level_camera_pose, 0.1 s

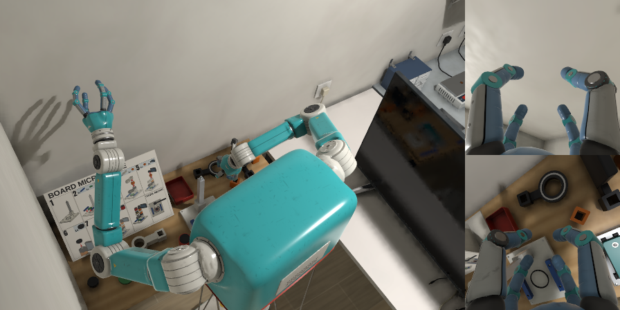R 80 1481 1069, -27 91 31, 66 41 -63, 42, tips 0 -28 123, 27 0 123, 0 28 123, -28 0 123. L -332 965 959, -31 -42 85, -60 78 16, 67, tips 0 40 123, 41 0 123, 0 -41 123, -41 0 123. Base. Camera 2414, 6 79 61, 100 -8 0
R520870517473591531566541437042t500500500i500500500m500500500r500500500 L417741490469458585440578516067t500500500i500500500m500500500r500500500 B500500500

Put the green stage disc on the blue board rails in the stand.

R520871530471589534559545433042i501500500 L415752492468471590450586510068
